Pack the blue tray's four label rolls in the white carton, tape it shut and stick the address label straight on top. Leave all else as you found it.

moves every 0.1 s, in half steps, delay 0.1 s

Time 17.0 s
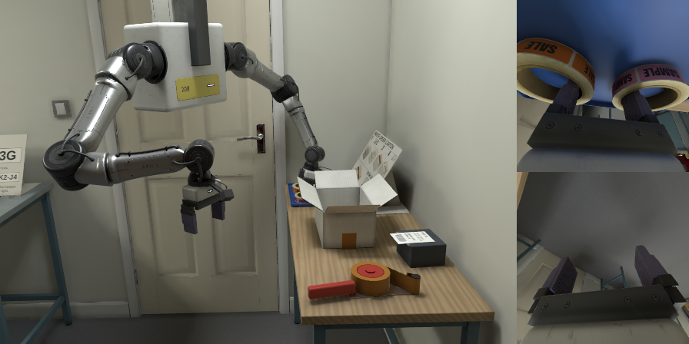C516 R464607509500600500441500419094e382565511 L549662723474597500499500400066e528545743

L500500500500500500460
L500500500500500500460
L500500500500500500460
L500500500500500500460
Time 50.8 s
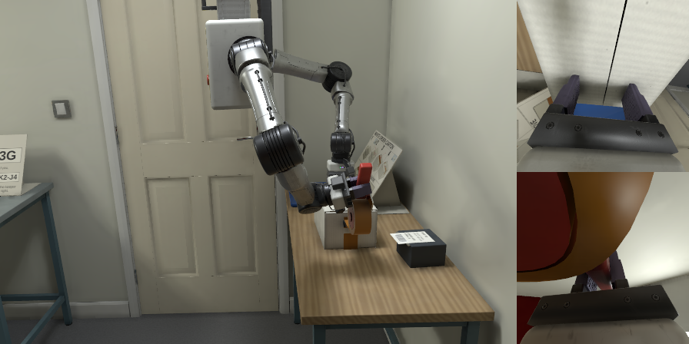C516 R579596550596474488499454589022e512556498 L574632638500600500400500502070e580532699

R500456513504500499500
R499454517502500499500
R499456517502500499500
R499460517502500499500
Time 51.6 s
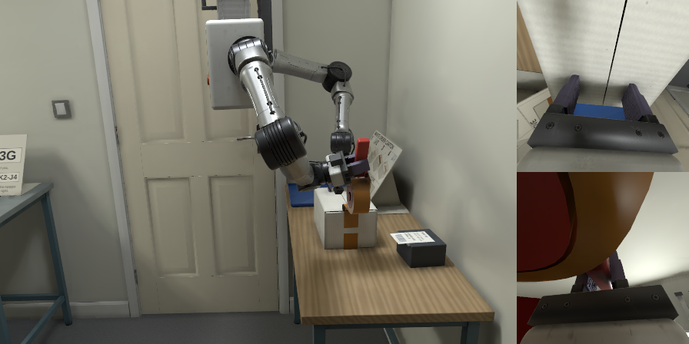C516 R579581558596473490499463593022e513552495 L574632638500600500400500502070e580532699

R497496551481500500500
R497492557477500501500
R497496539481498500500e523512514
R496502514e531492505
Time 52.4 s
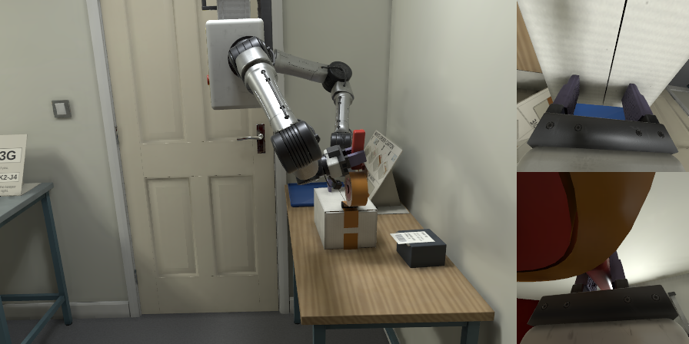C516 R579579570596471494498473596022e523556500 L574632638500600500400500502070e580532699

R496490570471502501500e534532536 L500484500500500500460e495510525
R497488599465500500500e535548552 L514474506500500508500e497500524
R496492610463498501500e538554562 L533474511500498519460
R496496610462500499500e538554570 L549480510500498527460
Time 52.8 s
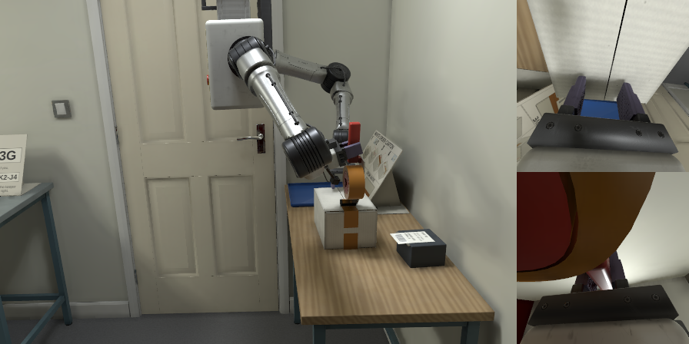C516 R579575585596471498499490599022e530561507 L576628638496600500400496503047e579533703

R497500612462500499500e536554577 L554486511500498534460
R495504612465498500500e535550581 L550496512500496535466
R495510612465498500500e535548586 L541506511500496535500
R495514612465498500500e529544589 L523516506500496535500
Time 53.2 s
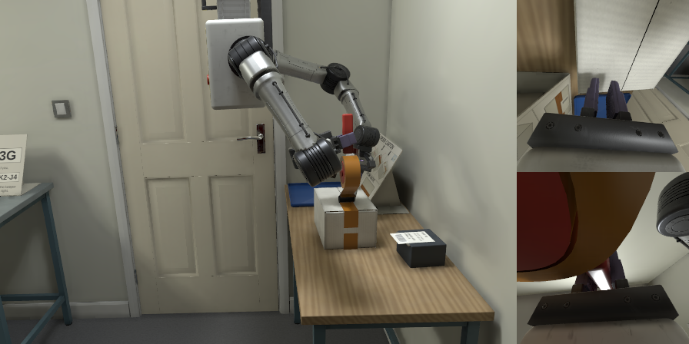C516 R579574608595471506499516599022e538572523 L587626641472596500404472500011e579533704

R496518610467500502500e526540592 L507524502500496534500
R494522611471500501500e521536596 L496526501501498523500
R494526611471498501500e517532597 L496524501
R495528608473498500500e512528595 L499516502
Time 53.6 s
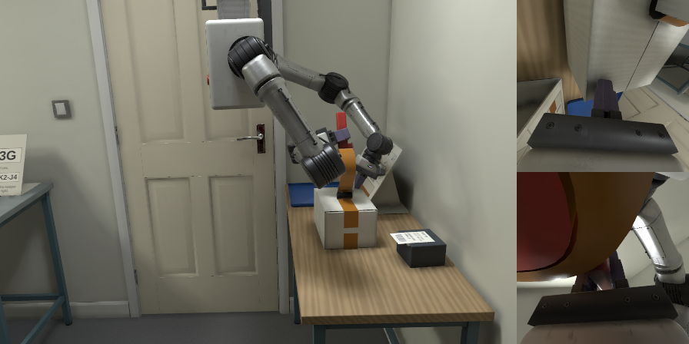C516 R578576634595473514499545589022e545581547 L589631641453588499412453498000e576543699

R496530604475500501500e510524593
R495532600477500501500e505520592 L499510502499500498500
R496534597477498501500e500516588
R497534593480498502500e497512585
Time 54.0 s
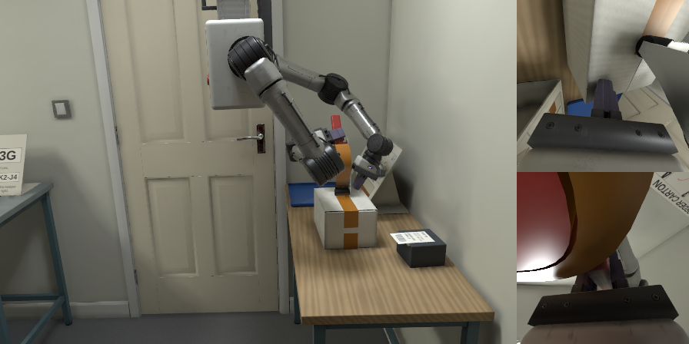C516 R578581653595476519500562578022e547584561 L589631641452588499412452498000e576543699

R497532587484500501500e494508581
R495532581486500502500e492506578
R496530576488500502500
R496528570490500501500
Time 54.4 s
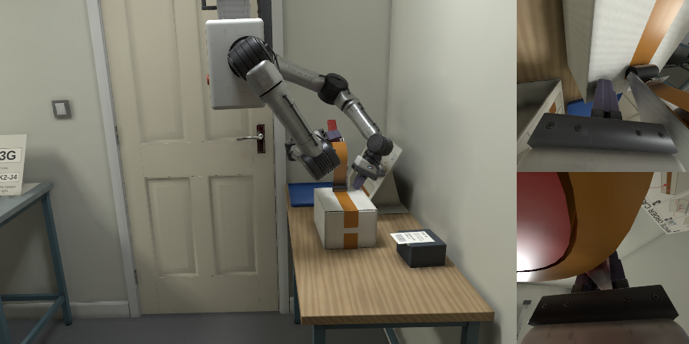C516 R578587673595481523500576565022e547586582 L589631641452588499412452498000e576543699

R498528568492498500500
R498526561492498500500
R496524556494500502500
R497524551496500501500
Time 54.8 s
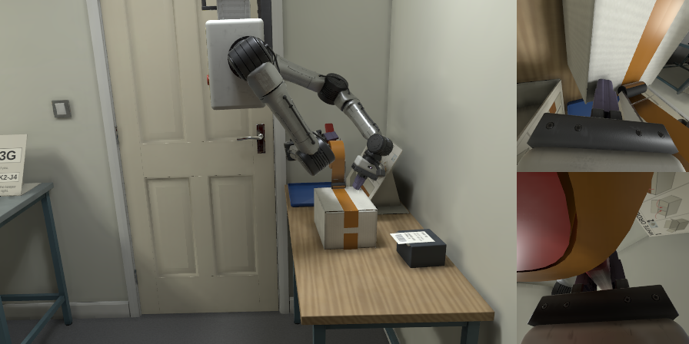C516 R578591685595483526500583556022e545585592 L589631641452588499412452498000e576543699

R498522547496500501500
R498528540496500501500
R498532534492500500500
R499528517485500500500
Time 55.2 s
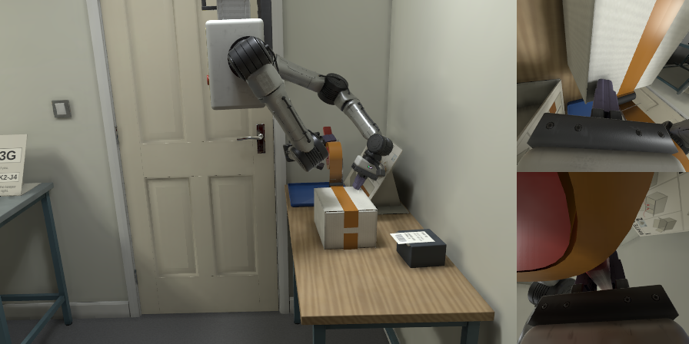C516 R577597695595485526500586552022e540585604 L589631641453588499412453498000e576543699

R499522498
R500522487494500500500
R500522487
R501528489
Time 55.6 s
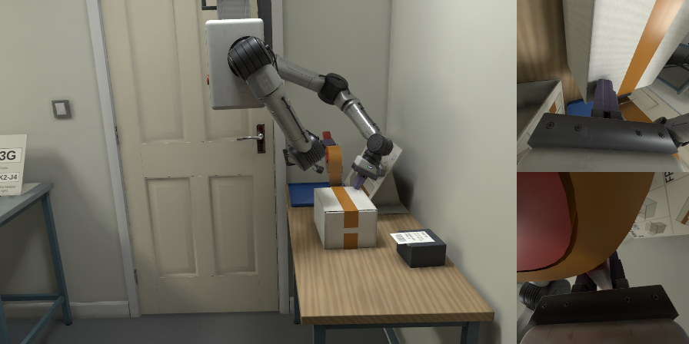C516 R577602695595485527499586551022e539585604 L589631641453588499412453499000e576543699

R501534491
R502536493
R501534491
R500518485496500501500e504500493
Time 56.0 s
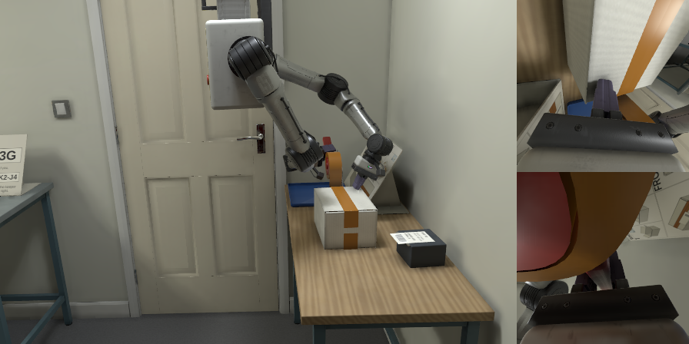C516 R577607694595484527499586552022e537586605 L589631641453588499412453499000e576543699

R501496475506500500500
R503474461517500501500
R502464453523500501500
R503460449527500500500
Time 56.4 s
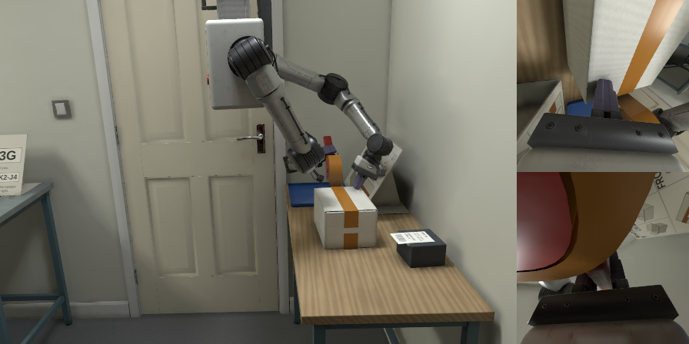C516 R577605689595482525498578563022e538586602 L589631641453588499412453498000e576543699

R502462445529502499500
R501466448529502498500
R501472454525500499500
R501482475515500500500
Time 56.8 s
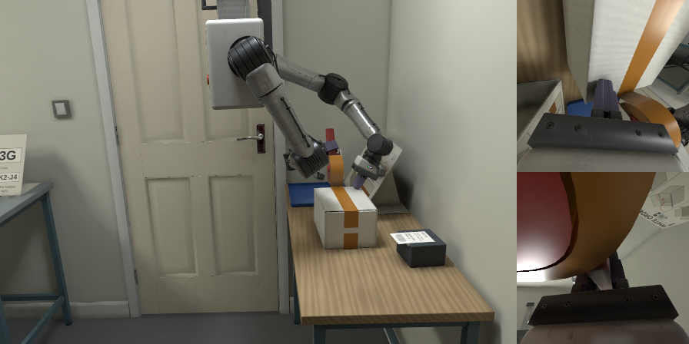C516 R577598679595477519498560580022e540588592 L589631641453588499412453498000e576543699

R501492502
R499496530493500498500
R499494551489500499500
R500486548e503488543
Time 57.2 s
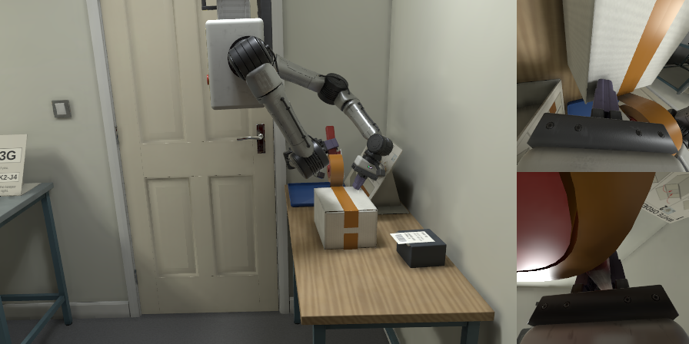C516 R577596682595476519499559581022e540587594 L589631641453588499412453498000e576543699

R500480534
R501482516
R500492506496500501500
hold
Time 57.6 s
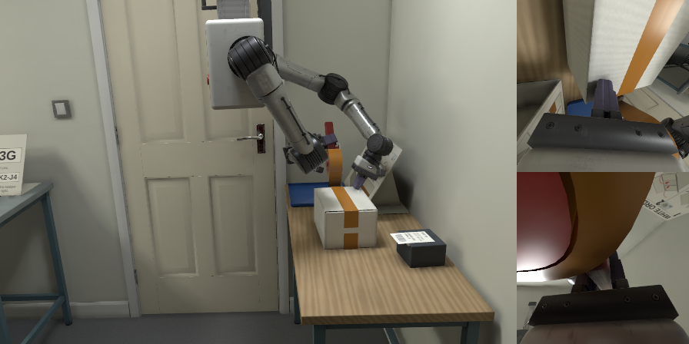C516 R577593687595477519499560580022e541586599 L589631641453588499412453498000e576543699

hold
hold
R500500500498500499500
hold
hold
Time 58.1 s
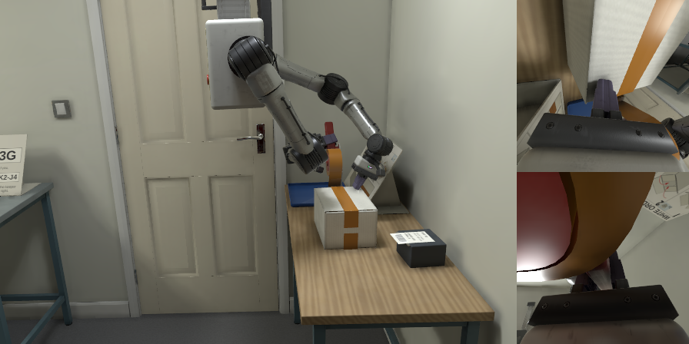C516 R577593687595477519499560580022e541586598 L589631641453588499412453498000e576543699

R499486502496500501500 L501498502
R498470501 L502484501
R497446497494500500500 L509456501
R494428487 L515430500
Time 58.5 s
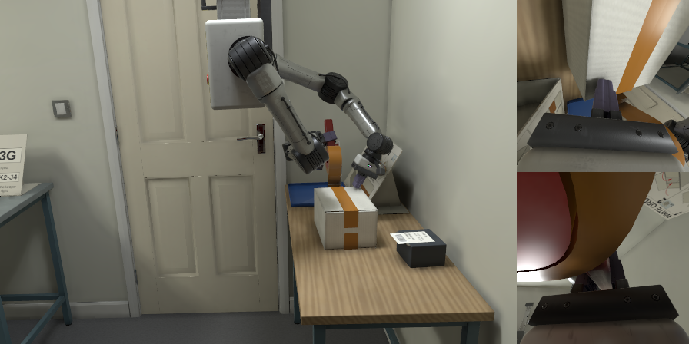C516 R577589687596478519498561579022e541586598 L589628641453588499412453498000e576542699

R492422461501502498500 L516420499
R493434429508502500500e526498440 L515424500e515448516
R495456401515500500500e522502414 L510442497
R497474382520500498500e510502396 L506464498
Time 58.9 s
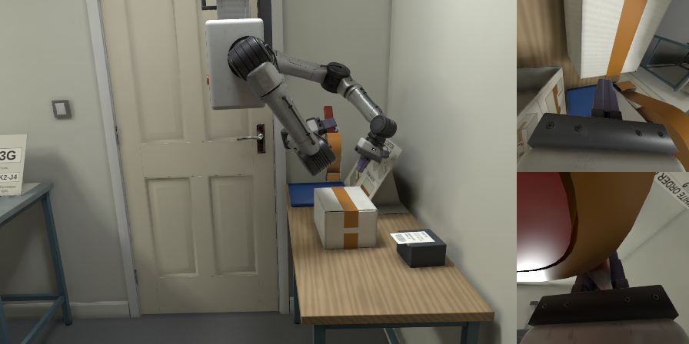C516 R575574676596477518499559581022e546585590 L592612641454589499411454498000e579532704

R497484373522502497500e503500386 L502484499
R496486371523502499500e496494384
R499486373523500499500e491490383
R499484373523500499500e487482383
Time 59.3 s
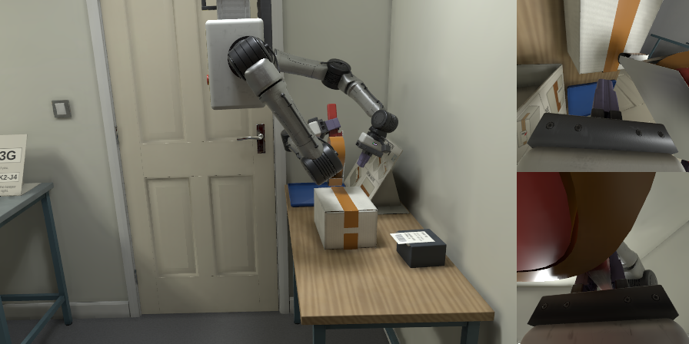C516 R574570650596475514499544590022e547585566 L593609641453588499412453498000e580529705

R496486371525502499500e481476384
R496488371525506499500e476472386
R494492370529512498500e464474396
R491496369533518498500e431488406
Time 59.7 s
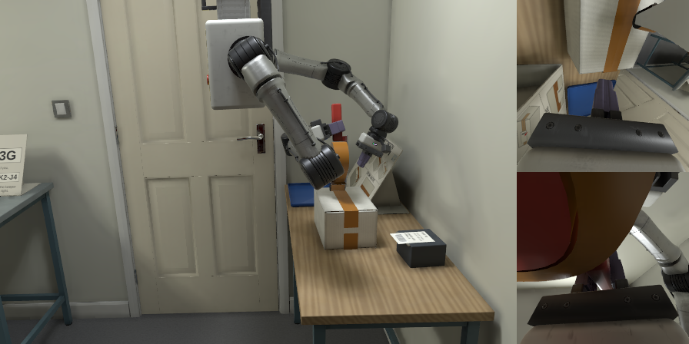C516 R573567623596472507501527596022e543580542 L593609641453588499412453498000e580529705

R488504372539528498500e396510427
R483512376541538498500e381522453
R479516385543544497500e382526476
R481516389544544499500e386524489
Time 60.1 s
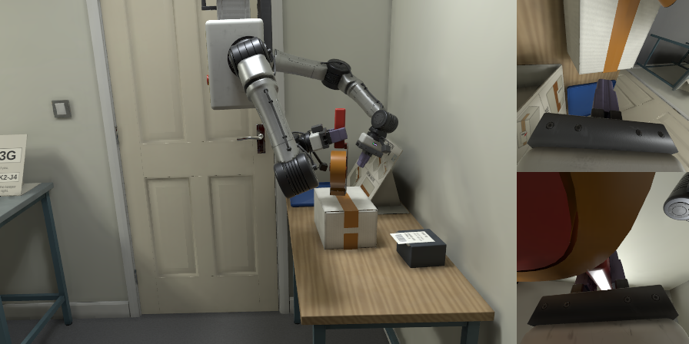C516 R570569593593474473527494596022e518582524 L592609641453588499412453498000e580529705

R479520391544544499500e387522499
R478524394544546499500e390520509
R477532398544546499500e391518521
R476540403546546501500e393518533
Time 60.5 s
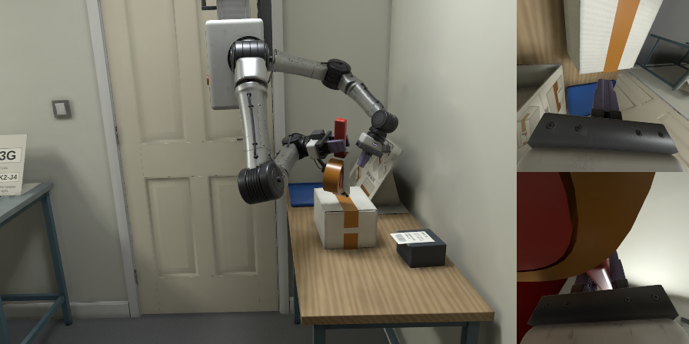C516 R566573571578488439555466577022e496586525 L593609641453588499412453498000e580529704

R476552407546544501500e395518547
R477562413546544501500e398520565
R479574417544544499500e406522583
R478582421544544499500e422520593
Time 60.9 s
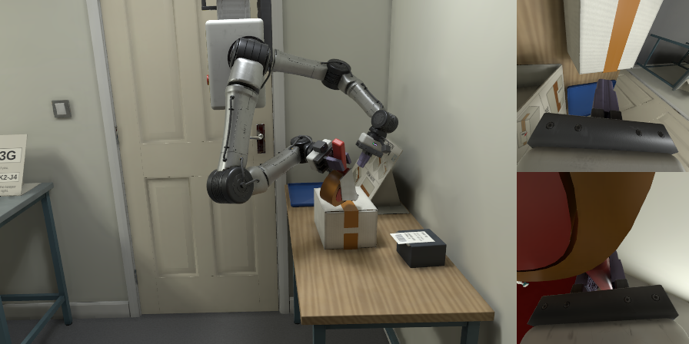C516 R562583554558508419572448546022e480589533 L593609641453588499412453498000e580529704

R475588424546544501500e450514576
R476592428548544500500
R479590431546546501500
R478588436546546501500
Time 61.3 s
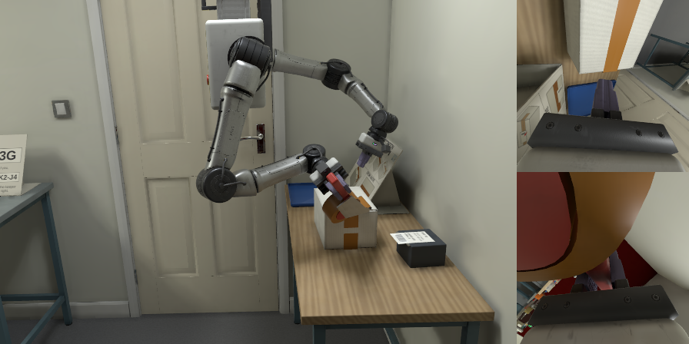C516 R557604536526538412580440498022e469593550 L593609641453588499412453498000e580529704

R481582443547544498500
R482576449547544498500
R485570457546544499500
R486564462546544499500
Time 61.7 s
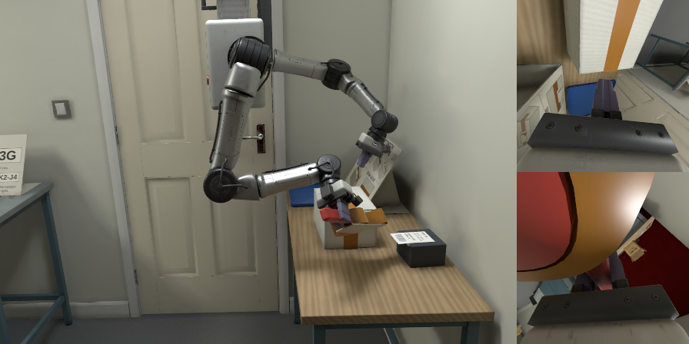C516 R554619526502563422573446459022e471595555 L592609641453588499412453498000e580529704

R486558467546544499500
R489554470545544497500
R490552474545544497500
R490550476545544497500
